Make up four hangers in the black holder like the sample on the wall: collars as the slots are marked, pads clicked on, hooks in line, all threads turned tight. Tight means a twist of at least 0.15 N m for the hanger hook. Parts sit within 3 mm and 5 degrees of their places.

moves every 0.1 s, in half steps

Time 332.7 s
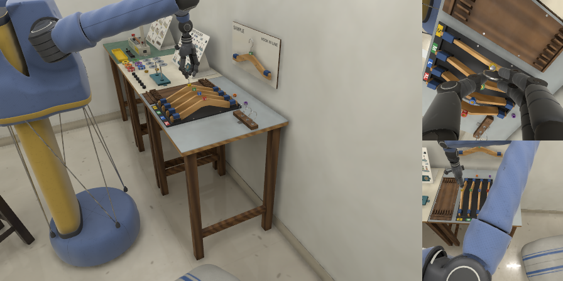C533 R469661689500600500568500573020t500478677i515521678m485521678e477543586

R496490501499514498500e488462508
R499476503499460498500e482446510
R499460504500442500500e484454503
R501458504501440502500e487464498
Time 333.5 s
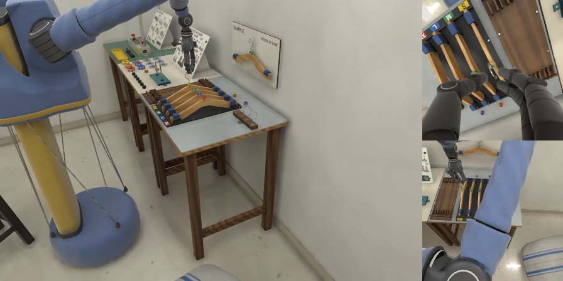C533 R469654690500600500503500600020t500478677i515520678m485521678e472527590

R496496508500414500500
R495498504500410500500
R494496506500404500500e488478515
R492498507498400501500e487474517
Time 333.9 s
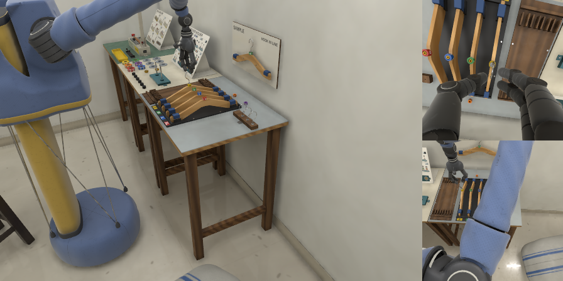C533 R469654691500600500439500580020t500478677i515520678m485521678e470524591

R492496507500400500500e485474518
R493498504500402500500e485474513
R492498501500400500500e485474513
R490496501501400502500e484472514
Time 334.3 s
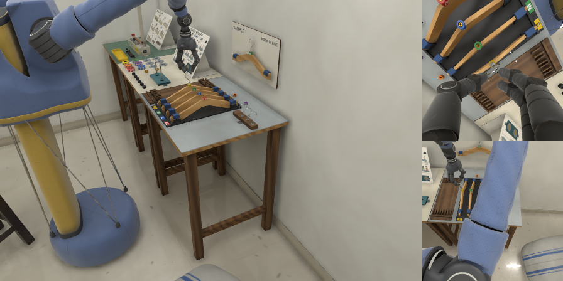C533 R468654692500600500402500517020t500478677i515520678m485521678e466517595

R489496499499400503500e484472514
R491496499500400500500e482474515
R491502499500404500500
R491510499500418500500e505512503
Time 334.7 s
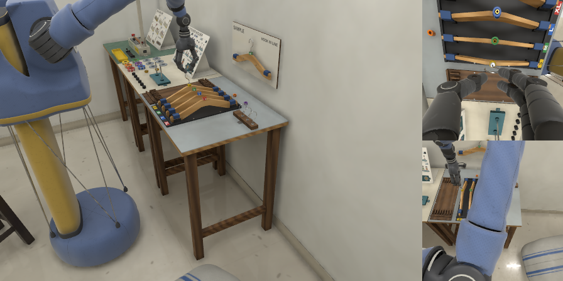C533 R466654692500600500415500447020t500478677i515520678m485521678e462511598

R492520501500438500500e518532498
R496532499500468500500e518534503
R498532501500506500500e516530505
R501520502500554500500e519536500
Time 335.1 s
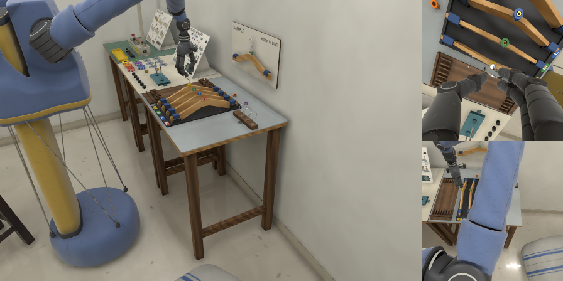C533 R466660692500600500431500428020t500478677i515520678m485521678e465517598

R503506503499588498500e521538489
R503500503501600497500
R503498503501602497500t500500499e520538485
R505498503500600500500
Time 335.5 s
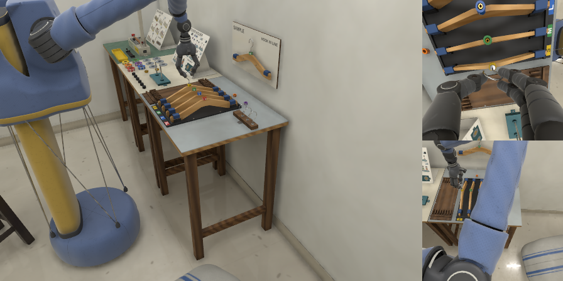C533 R467661692500600500401500489020t500478677i515520678m485521678e470524595

R505498503500600500500i500501500e516536492
R503498501500602500500
R503498497499602498500e515534489
R503498495499600498500
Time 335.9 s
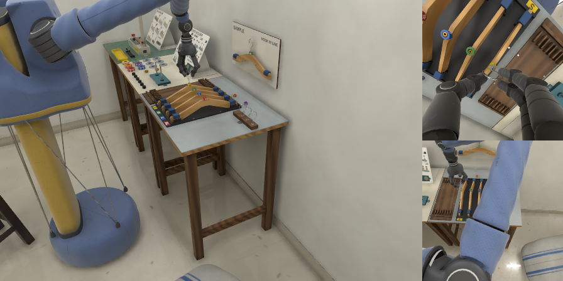C533 R469661692500600500420500560020t500478676i515521678m485521678e473531592

R501498497500592500500e509524491
R501498496500588500500e504512494
R499496496499588498500
R496498495499594498500t500500501i500500501e511526488
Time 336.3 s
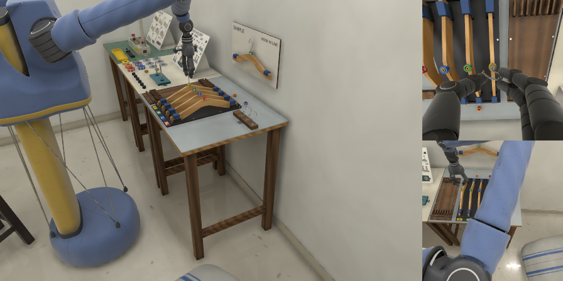C533 R469661691500600500475500597020t500478676i515521678m485521678e474534590

R497500492500600500500
R496498495500600500500t500502500i500498500m500498500e512530485
R494498496499596498500t500504498i500496498m500497499
R495498497499576498500t500503499i500497499
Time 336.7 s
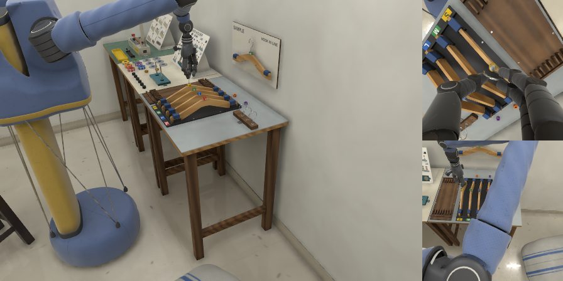C533 R469661689500600500546500589018t500479676i515520678m485519678e477540588

R495498497500552500500t500501500m500499500e506516492
R496498499500536500500i500499500m500501500
R496498499500532500500t500499500i500501500e498496501
R496498499500532500500e493480504
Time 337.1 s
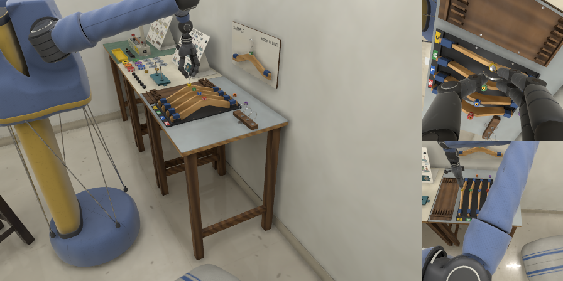C533 R469662688500600500572500569017t500480676i515519678m485519677e477541587

R494496500499532498500m500501501e494480502
R496496499499522498500
R496498501500510500500
R498498501
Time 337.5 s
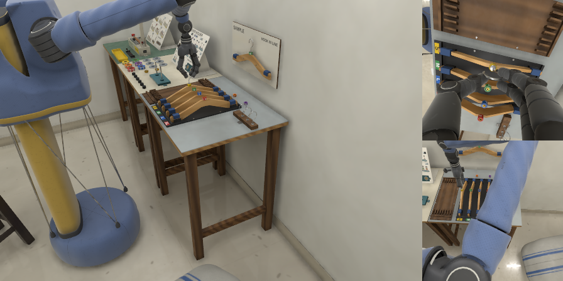C533 R469661688500600500582500557018t500480676i515520678m485520678e476539587

hold
hold
Rt500496501i500503501m500503500
Rt500489501i500510501m500510500
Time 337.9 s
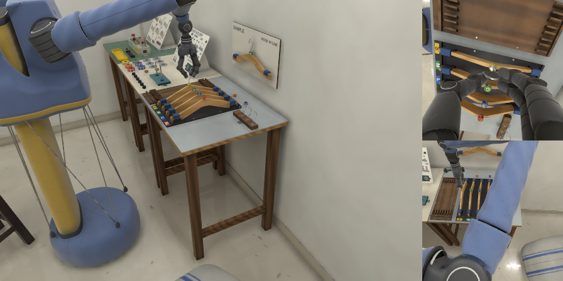C533 R469661688500600500582500557020t500478676i515520678m485521678e476539587

Rt500482501i500517501m500516500
Rt500483500i500518500m500515500
hold
Rt500496500
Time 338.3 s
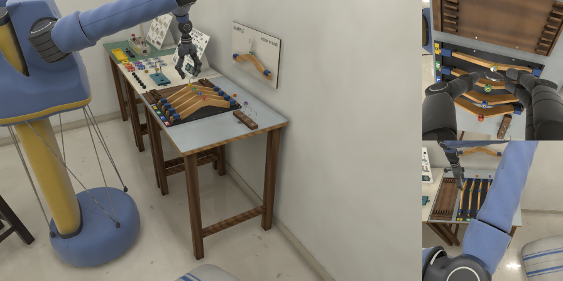C533 R469661688500600500583500556055t500460677i515538678m485537678e476539587

Rt500499500i500501500
hold
R496478501
R498452501
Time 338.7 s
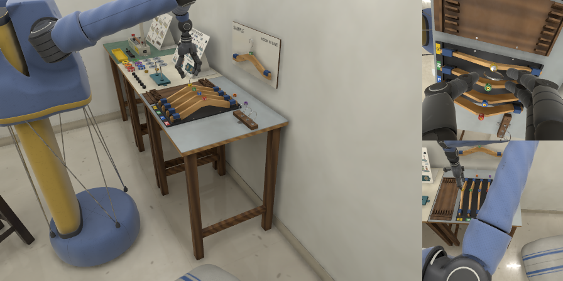C533 R469659688500600500583500556056t500460677i515539678m485538678e476538587

R513452487500484500500e493470479
R532478468500460500500e496478468
R551500456500442500500e499490458
R561510448500432500500e500496456
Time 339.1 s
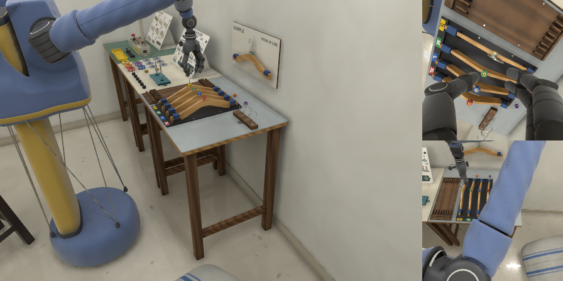C533 R477655681500600500561500580056t500460677i515538678m485538678e475533580

R564512445500426500500e500494456
R562512446500426500500e499494458
R562514446500426500500e498496463
R561514444498426501500e499496465
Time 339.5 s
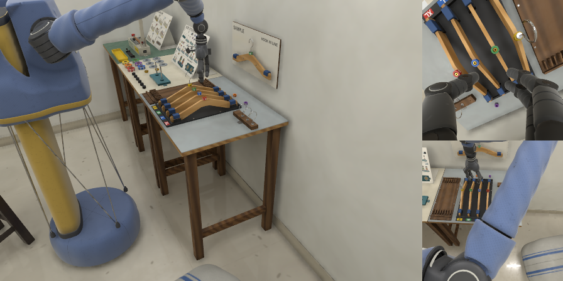C533 R491659669499600500509500600056t500460677i515538678m485538678e474531571

R562512446499426498500e498496469
R562514446499426498500e497496472
R562514446500426500500e497498473
R562512446500428500500e497496478
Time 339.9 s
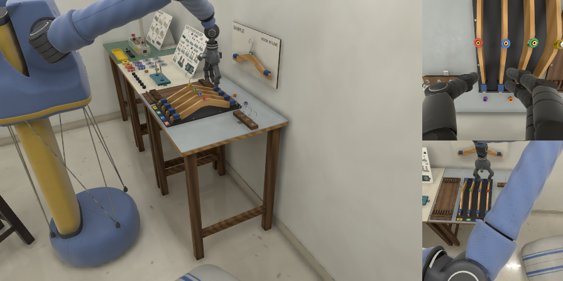C533 R505662657499600500456499590056t500460677i515538678m485538678e473529564

R562512446499426498500e496494482
R562512446499426498500e497496486
R562512446500426500500e498496488
R562512446500426500500e497496492
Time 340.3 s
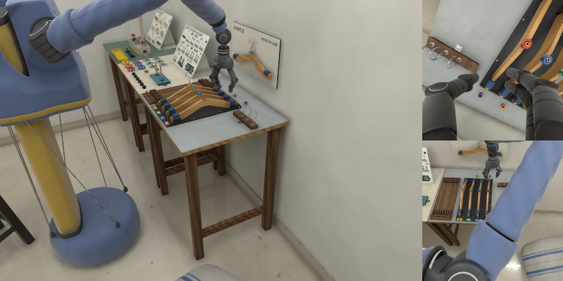C533 R519666645499600500415499553056t500460677i515538678m485538678e472527560

R563512447499428498500e505518484
R561512448499430498500e511534475
R557516449500432500500e515550470
R554516452500434500500e516560465
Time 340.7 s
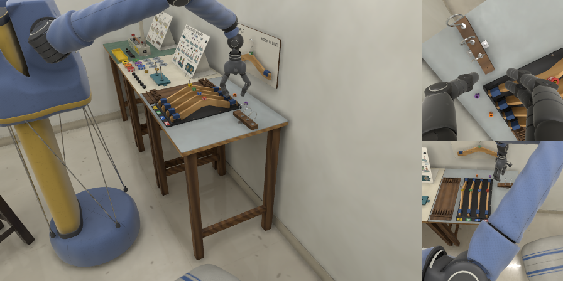C533 R532670633499600500400499504056t500460677i515538678m485538678e473532555

R544518460499446498500e515560470
R533516472499460498500e513554477
R518510485499476498500e509536491
R504502494499490498500e506520498
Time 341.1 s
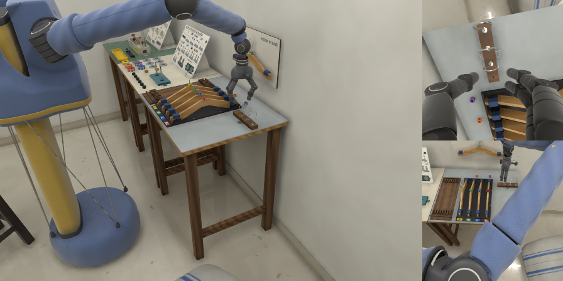C533 R539673627499600500402500478056t500460677i515538678m485538678e476541549

hold
hold
R499500503
R501514504e508528504
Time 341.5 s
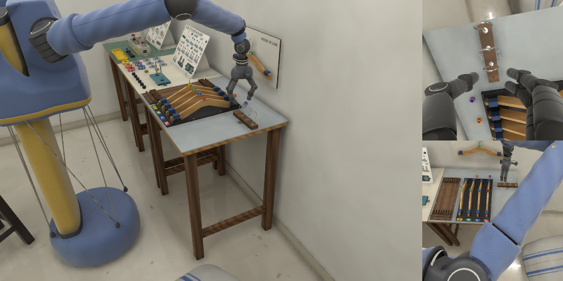C533 R539673628500600500402500478056t500460677i515538678m485538678e476542549

R503528503e513550500
R501534502e515564493
R499534503e513562494
R496530501e508542499
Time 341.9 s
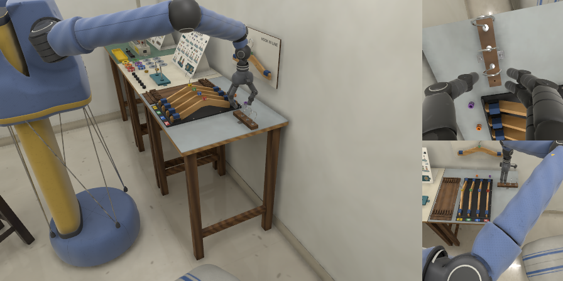C533 R540681628500600500402500478056t500460677i515538678m485538678e478552548

R496524501e506528504
R496510501
hold
hold
R500496500t500504500i500496500m500495500
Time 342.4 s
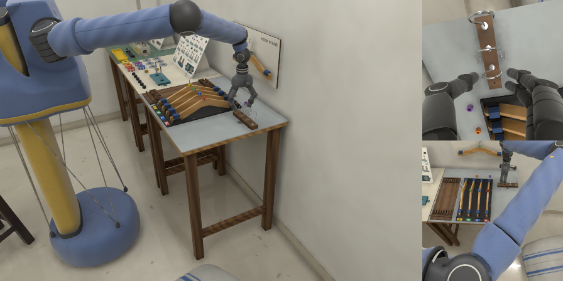C533 R539684628500600500402500478056t500460677i515538678m485538678e478555547

R501496497t500511500i500490500
Rt500506500i500495500m500495500
Rt500505500i500495500m500495500
Rt500501500i500499500m500495500
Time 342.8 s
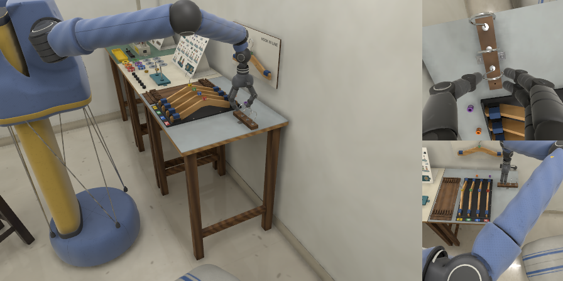C533 R540684627500600500402500478043t500467677i515532678m485532678e478555547

Rt500503499i500498499m500499499
Rt500505499i500496499m500499499
R498498501
Ri500495499m500498500
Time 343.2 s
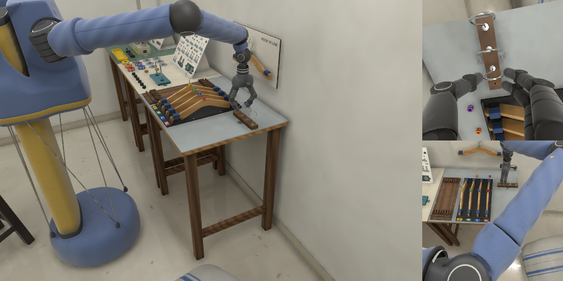C533 R540684627500600500402500478039t500469676i515532678m485530677e478555547

hold
Rt500504499
Ri500494499
R496494501
R498488501
R498478501
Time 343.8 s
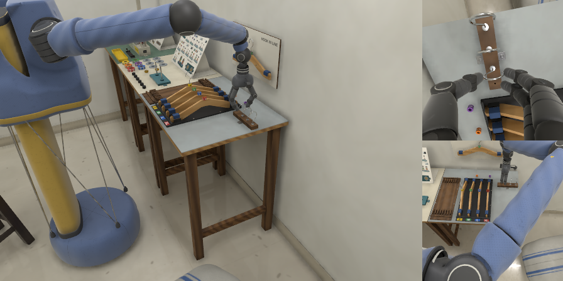C533 R540683627500600500402500478038t500469676i515532678m485528677e478555547

R496474501
R495474504
R483472512
R468470523500502500500
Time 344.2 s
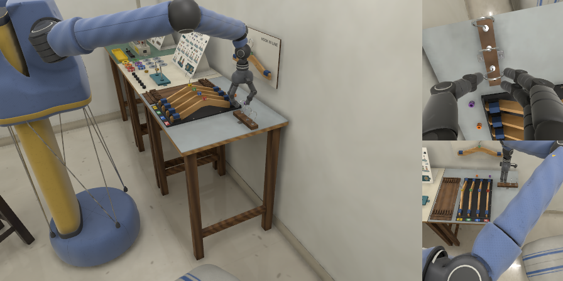C533 R539678628500600500402500478038t500469676i515532678m485528677e478552547

R449466538500504500500
R432464548500504500500
R422462556498504501500e499482517
R420462558498504501500e500480525
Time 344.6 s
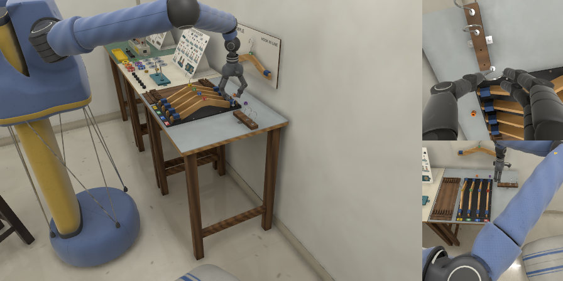C533 R526671638501600500402501481038t500469676i515532678m485528677e477549548

R419462561501506502500e501482527
R418462559501506502500
R418460559501504502500
R418462559499504503500
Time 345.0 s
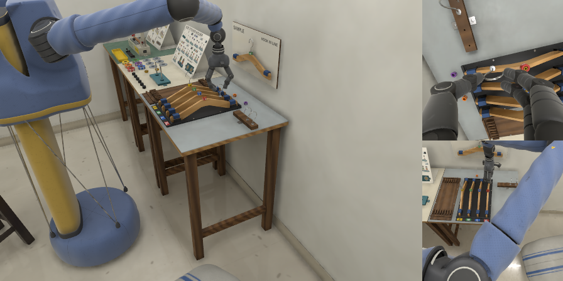C533 R509664651501600500401501485038t500469676i515532678m485528677e477544553

R419462561499506503500e495462548
R419462561e490446552
R418460559500504500500e491456547
R420462556500506500500e495476542
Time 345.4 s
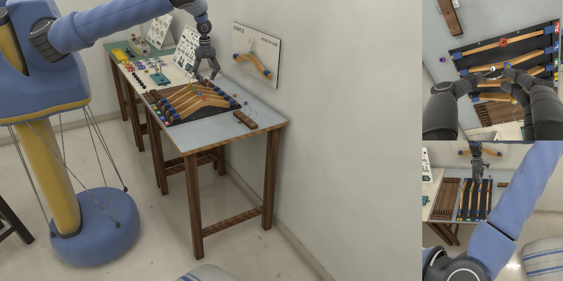C533 R492656664500600500401500488038t500469676i515532678m485528677e475534563

R424466555e497486541
R430472551501504502500e497490541
R444484540
R459492529501502502500
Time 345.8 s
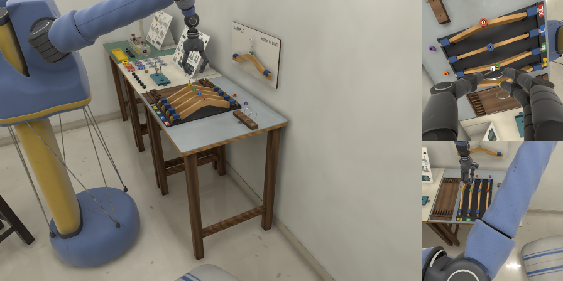C533 R478650674500600500400500491038t500469676i515532678m485528677e474531572

R478496516
R491498505
hold
hold
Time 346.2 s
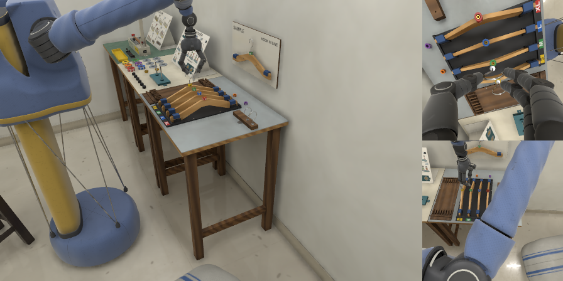C533 R475650676500600500400500492038t500469676i515532678m485528677e474531573

R496512501497502503500
R496526501496504506500
R496530501496504506500
R498524501
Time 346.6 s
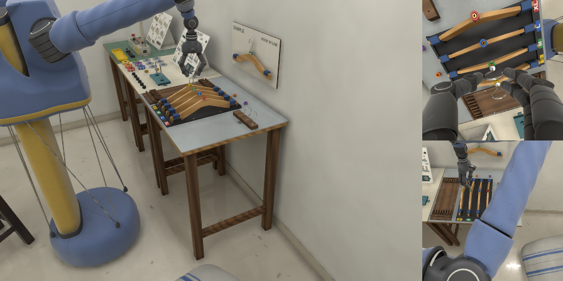C533 R475655676496600498400496494038t500469676i515532678m485528677e475534576

R498518501
R496514501
R496508501
R496506501
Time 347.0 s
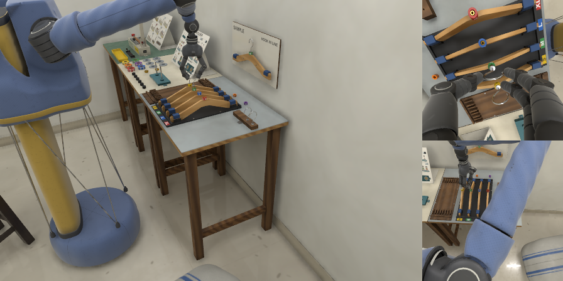C533 R475659676496600497400496494038t500469676i515532678m485528677e476537576

R498504501
R498504501
R496502501
R496502501
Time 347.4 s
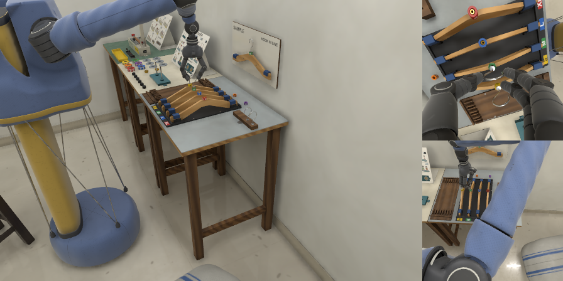C533 R475660676496600497400496494038t500469676i515531678m485528677e477538576

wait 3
Rt500502500i500497500
Rt500501500i500500501
Rt500499500i500502500m500502500
Rt500497500i500503500m500503500
Rm500503500
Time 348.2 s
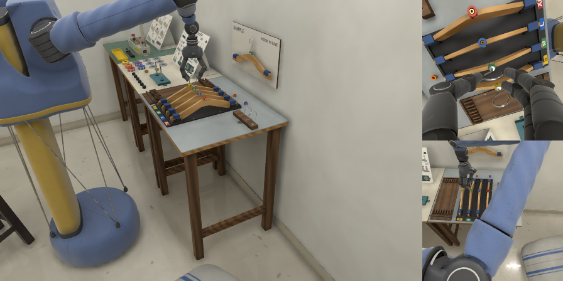C533 R475661676496600497400496494043t500466677i515533679m485530678e477538576

Ri500501500
Rm500502500
hold
R496490501
R496478501e497488497
R496464501501494497500m500501501e493476492
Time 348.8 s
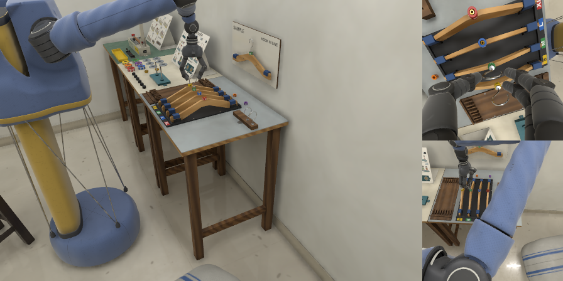C533 R475659676496600498400496494045t500465677i515534679m485533678e476537576

R492458503504480494500e491472486
R492464503504478494500
R494480502503488495500
hold
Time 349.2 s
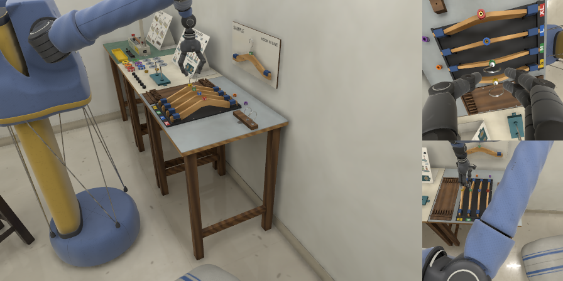C533 R474652676500600500402500483046t500465677i515534679m485534678e474531574

R499500503500500500500
hold
R496498501500494500500t500509500i500491500m500491500
R496496499500486500500t500513500i500487500m500487500
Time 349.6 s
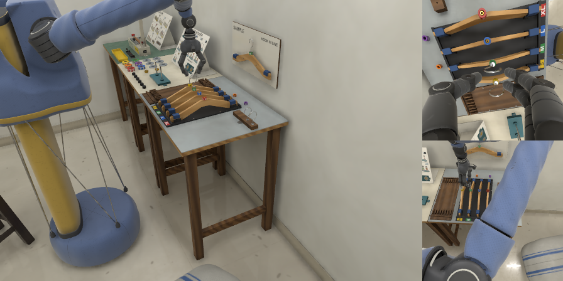C533 R475653676500600500402500481042t500467677i515532679m485532679e474532574

R496496499500478500500t500503499i500497499m500497499
R496498501500476500500t500511496i500490497m500490497
R496498501500476500500t500503499i500497499m500497499
R496498501500476500500t500511497i500491498m500491498
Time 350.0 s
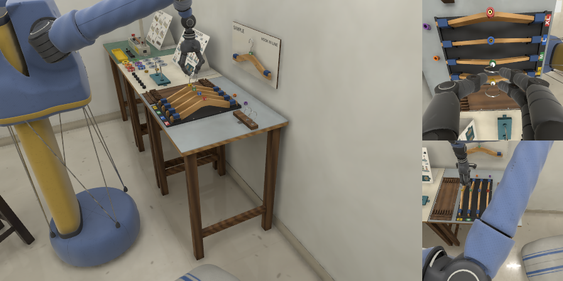C533 R474653676500600500406500465019t500479675i515521677m485521677e474531574

R494498500500476500500t500516494i500487496m500487496
R494498500500478500500t500498502i500501501m500501501e497492503
R496502499500468500500t500498502i500501501m500501501
R494510500500450500500t500490505i500507503m500507503
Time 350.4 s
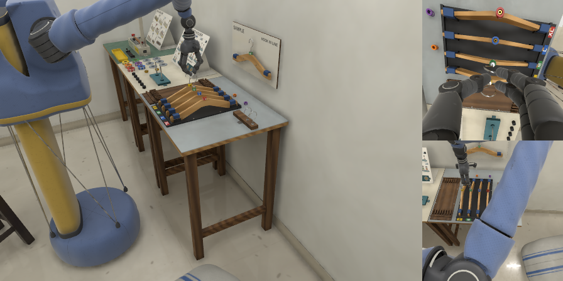C533 R474653676500600500415500447011t500484675i515517676m485517676e474529575

R494522500500452500500t500494502
R496532499500474500500
R498530501500516500500
R501516504500562500500e511530501
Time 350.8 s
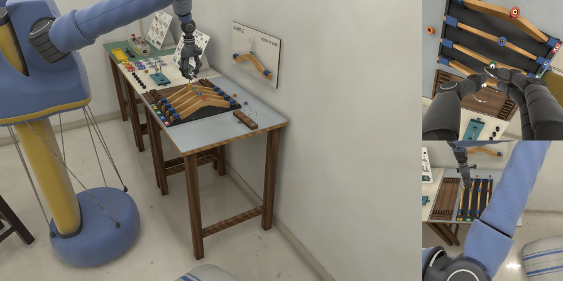C533 R473659676500600500425500434020t500478677i515520678m485520678e475532576

R503504503499592498500e509528497
R505498503499602498500
R503498503499602498500e510530492
R504498501499602498500
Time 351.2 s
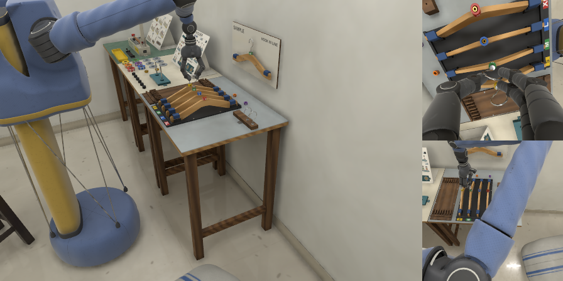C533 R475660676500600500400500499020t500478677i515520678m485520678e477538575

R504498501499602498500e509528491
R504500499500602500500
R503498497500602500500e508526491
R503498495499600498500t500501500
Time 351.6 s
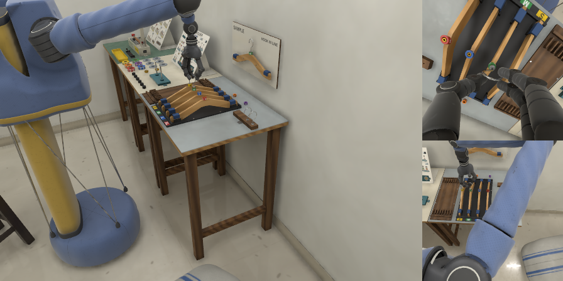C533 R476660676499600500427500568020t500478677i515520678m485520678e478543573

R501498497501598497500
R499498496500596500500e506524487
R498496494500596500500
R496498495499596498500
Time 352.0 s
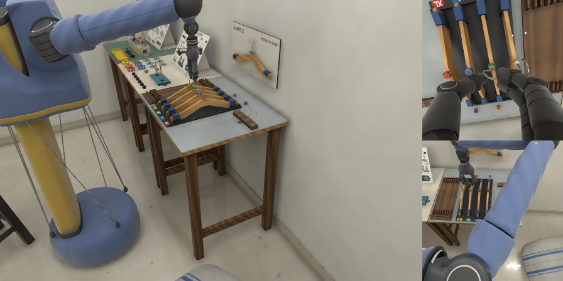C533 R477660675500600500490500600020t500478677i515521678m485520678e479547571

R496498493499594498500e505524490
R496498495500590500500e502510493
R494498496500590500500t500499500e496484495
R492498496500590500500e497486497
